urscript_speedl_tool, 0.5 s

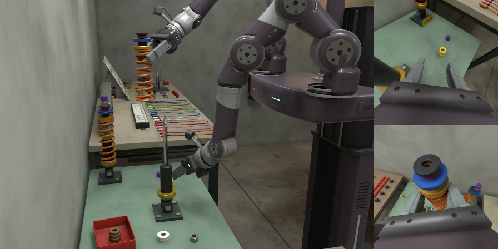R -133 94 1117, -66 55 -51, -61 0 79, 58. L -15 472 1060, -53 61 59, 75 0 67, 56. Base. Camera 1274, 0 28 96, 100 0 0

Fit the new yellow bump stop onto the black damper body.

speedl(in_tool([0.000, 0.001, 0.000, 0.00, 0.00, 0.00]), a=5) # right
rq_move(126) # right
speedl(in_tool([0.008, 0.046, 0.139, 0.00, 0.00, 0.00]), a=5) # left
rq_move(103) # left
set_base([0.000, 0.000, 0.000])
